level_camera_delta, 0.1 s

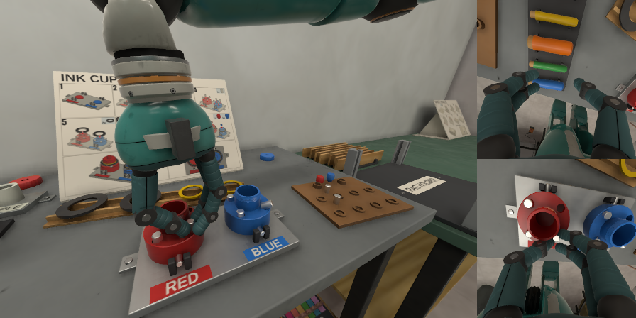R -61 145 165, 7 100 6, 81 -9 58, 2, tips 0 -12 145, 12 10 147, -12 5 145. L -342 94 73, -2 100 -2, 76 2 65, 53, tips 0 36 146, 12 -35 146, -12 -35 146. Base. Head -23 20. Camera 209, 0 34 94, 100 0 0

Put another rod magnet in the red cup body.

R500500500500499500498t500501500i500499500m500500500 L500500500500500500499t500501500i500499500m500500500 B500500500 E501500
